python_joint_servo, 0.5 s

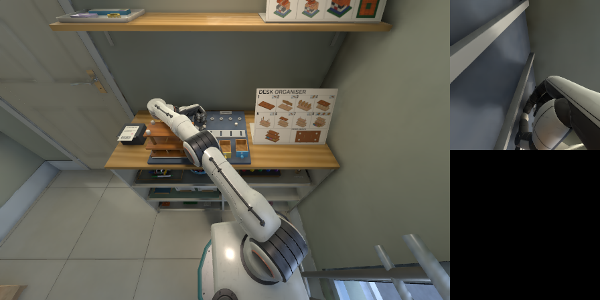R joints -32 68 36 -94 113 8, 742 183 25, -31 -70 -64, 92 -40 -1, 4, tips 24 46 154, 26 82 157, 9 62 98, -14 57 88, -30 57 79. Torso joints 393. Base. Camera 19 149 655, 64 -8 -77, -12 -99 0
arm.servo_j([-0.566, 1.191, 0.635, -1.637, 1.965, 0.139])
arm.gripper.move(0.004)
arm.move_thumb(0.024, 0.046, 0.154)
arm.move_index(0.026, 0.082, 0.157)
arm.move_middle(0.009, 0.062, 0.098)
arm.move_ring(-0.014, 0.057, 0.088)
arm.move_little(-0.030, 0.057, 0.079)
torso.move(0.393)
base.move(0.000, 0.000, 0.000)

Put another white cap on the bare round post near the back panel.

arm.servo_j([-0.552, 1.123, 0.686, -1.579, 1.931, 0.196])
arm.gripper.move(0.000)
arm.move_thumb(0.025, 0.050, 0.153)
arm.move_index(0.027, 0.079, 0.155)
arm.move_middle(0.009, 0.063, 0.091)
arm.move_ring(-0.015, 0.060, 0.082)
arm.move_little(-0.031, 0.059, 0.074)
